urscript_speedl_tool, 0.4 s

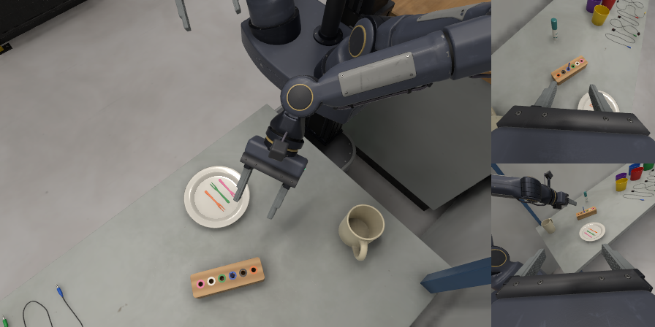R -95 487 613, 23 46 -86, -96 24 -13, 110. L -3 590 207, -38 70 -61, -88 -7 47, 62. Camera 1625, -3 89 45, 100 4 0

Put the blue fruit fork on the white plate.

speedl(in_tool([0.000, 0.001, -0.001, 0.00, 0.00, 0.00]), a=5) # right
rq_move(0) # right
speedl(in_tool([0.017, 0.064, 0.123, 0.49, -0.17, -0.49]), a=5) # left
rq_move(185) # left
